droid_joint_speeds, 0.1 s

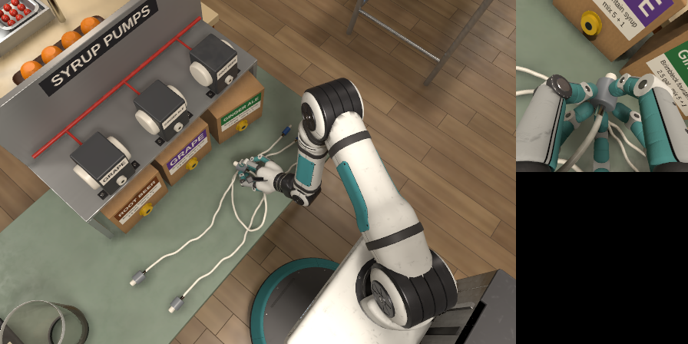R joints 28 74 115 -29 -63 99, 554 -134 111, 82 6 -57, -7 -98 -21, 25, tips 0 -22 146, 25 -7 146, 11 18 145, -11 14 144, -18 -5 143. Torso joints 954. Base. Camera 245 256 1321, 21 -31 -93, -77 -64 4

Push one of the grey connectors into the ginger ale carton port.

[0.24, 0.26, -0.35, 0.30, -0.06, 0.23, 0.94, 0.000, 0.014, -0.001, -0.016, 0.001, 0.000, -0.015, -0.012, -0.007, 0.014, -0.013, -0.007, 0.010, 0.007, -0.007, 0.000, 0.000, 0.000, 0.00]
